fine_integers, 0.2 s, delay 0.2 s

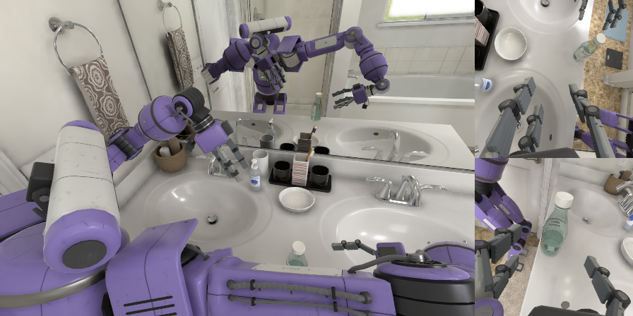R 320 -493 118, 0 90 -43, 100 0 0, 108. L 459 -182 284, -5 -49 -87, -89 -37 26, 54. Camera -49 -397 748, 74 30 -60, 31 -95 -9
32019,-49287,11770,-15283,-15260,-9721,10831,45863,-18244,28411,22576,-14080,3117,5373

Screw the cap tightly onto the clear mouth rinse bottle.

32082,-50067,12443,-15236,-15237,-9730,10831,45880,-18232,28406,22577,-14082,3110,5313
